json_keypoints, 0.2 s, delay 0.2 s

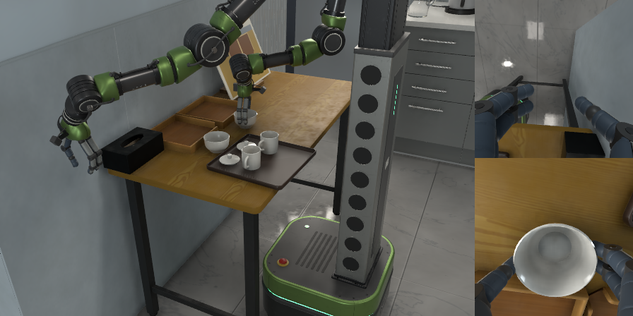R 398 -35 47, 0 0 -100, -27 96 0, 84, tips 0 -50 145, 12 52 147, -12 52 146. L 520 714 171, -2 -4 -100, 100 -1 -2, 52, tips 0 36 145, 12 -33 146, -12 -33 146. Base. Camera -438 1542 826, 43 -77 -48, -88 -47 -3
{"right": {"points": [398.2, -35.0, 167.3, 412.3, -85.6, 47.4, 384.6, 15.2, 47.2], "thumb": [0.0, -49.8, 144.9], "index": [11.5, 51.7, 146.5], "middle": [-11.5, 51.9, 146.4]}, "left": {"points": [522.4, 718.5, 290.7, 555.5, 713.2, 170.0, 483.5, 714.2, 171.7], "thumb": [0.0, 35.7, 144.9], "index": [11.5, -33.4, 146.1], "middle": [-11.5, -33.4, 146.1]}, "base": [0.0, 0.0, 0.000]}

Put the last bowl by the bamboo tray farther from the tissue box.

{"right": {"points": [396.7, -34.2, 181.2, 413.1, -91.1, 61.2, 381.2, 22.8, 61.2], "thumb": [0.0, -60.5, 144.9], "index": [11.5, 60.6, 146.6], "middle": [-11.5, 60.7, 146.4]}, "left": {"points": [522.6, 718.6, 290.7, 555.8, 713.3, 169.9, 483.6, 714.3, 171.7], "thumb": [0.0, 36.0, 144.9], "index": [11.5, -33.5, 146.1], "middle": [-11.5, -33.3, 146.1]}}
